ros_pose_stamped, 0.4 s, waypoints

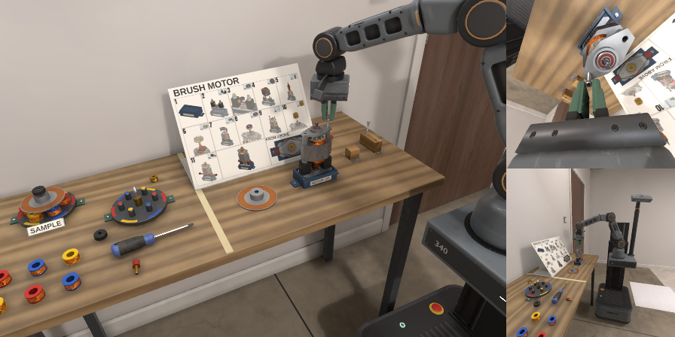R 259 -422 196, -2 0 -100, 78 -62 -2, 9. Base. Camera 777 345 634, -29 -78 -56, -92 39 -6
pose: {position: {x: 0.2592, y: -0.4218, z: 0.1964}, orientation: {x: -0.901, y: -0.433, z: 0.007, w: 0.006}}
gripper: {position: 0.0094}
base: {forward: 0.0000, left: 0.0000, turn_left: 0.000}

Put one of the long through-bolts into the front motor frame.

pose: {position: {x: 0.2595, y: -0.4216, z: 0.1761}, orientation: {x: -0.903, y: -0.429, z: 0.007, w: 0.005}}
gripper: {position: 0.0000}
